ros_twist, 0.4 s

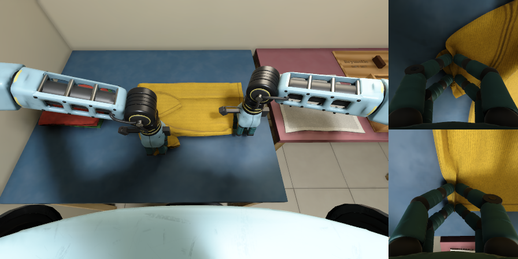R 403 -164 777, 1 0 -100, 100 0 1, 0, tips 19 -5 132, 19 10 132, -19 9 132, -19 -6 132. L 339 115 777, 1 0 -100, 100 0 1, 0, tips 19 7 131, 19 -9 131, -19 -7 132, -19 9 132. Base. Head 0 62. Camera 115 0 1309, 47 0 -88, 0 -100 0

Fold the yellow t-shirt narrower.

right_twist: {linear: {x: 0.003, y: 0.000, z: 0.016}, angular: {x: 0.00, y: 0.00, z: 0.00}}
right_gripper: {position: 0.000}
right_thumb: {thumb_x: 0.000, thumb_y: 0.000, thumb_z: 0.000}
right_index: {index_x: 0.000, index_y: 0.000, index_z: 0.000}
right_middle: {middle_x: 0.000, middle_y: 0.000, middle_z: 0.000}
right_ring: {ring_x: 0.000, ring_y: 0.000, ring_z: 0.000}
left_twist: {linear: {x: 0.005, y: 0.001, z: 0.023}, angular: {x: 0.00, y: 0.00, z: 0.00}}
left_gripper: {position: 0.000}
left_thumb: {thumb_x: 0.000, thumb_y: -0.046, thumb_z: -0.042}
left_index: {index_x: 0.000, index_y: 0.063, index_z: -0.072}
left_middle: {middle_x: 0.000, middle_y: 0.064, middle_z: -0.075}
left_ring: {ring_x: 0.000, ring_y: -0.062, ring_z: -0.074}
cmd_vel: {linear: {x: 0.000, y: 0.000}, angular: {z: 0.000}}
head: {pan: 0.00, tilt: 0.00}
